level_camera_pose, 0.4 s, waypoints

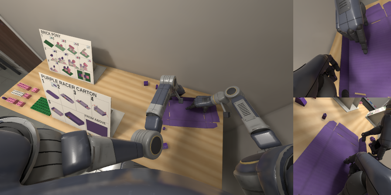R 324 686 315, 1 100 0, -98 1 22, 68, tips 15 -9 124, 15 105 124, 6 44 73, -10 41 65, -21 39 59. L 187 658 392, -13 99 2, -90 -11 -43, 31, tips 16 -15 108, 16 -79 107, 6 -44 74, -10 -40 66, -22 -39 60. Base. Camera 1478, 0 86 51, 100 0 0
R581671329501600500402501522068t500500500i500500500m500500500r500500500l500500500 L547664348487599502410489457031t500500500i500500500m500500500r500500500l500500500 B500500500

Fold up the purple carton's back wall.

R582674329500600500402500522067i500498501 L546669341486599502410488458030t501500500i501503500r501500500l500500501
